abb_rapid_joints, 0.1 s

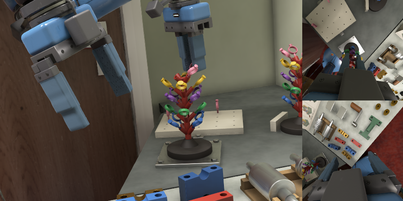R joints -2 -8 130 0 -102 31, 433 -205 213, 34 1 -94, -46 -87 -18, 94. L joints -10 22 89 -4 -108 47, 569 142 191, 7 5 -100, 62 -79 0, 22. Torso joints 788. Base. Camera 548 -781 350, -8 97 -24, 99 5 -11
T_ROB_R: MoveAbsJ [-1.6,-7.9,129.6,0.3,-101.6,31.4], vmax, fine, tool0;
T_ROB_R: g_MoveTo 94.0;
T_ROB_L: MoveAbsJ [-10.1,22.5,89.2,-3.7,-108.3,47.2], vmax, fine, tool0;
T_ROB_L: g_MoveTo 21.7;
Set_torso [787.8];
Set_base [0.0,0.0,0.0];

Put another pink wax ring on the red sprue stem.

T_ROB_L: MoveAbsJ [-10.2,22.4,89.2,-3.7,-108.3,47.2], vmax, fine, tool0;
T_ROB_L: g_MoveTo 20.8;
Set_base [0.0,-0.1,0.0];
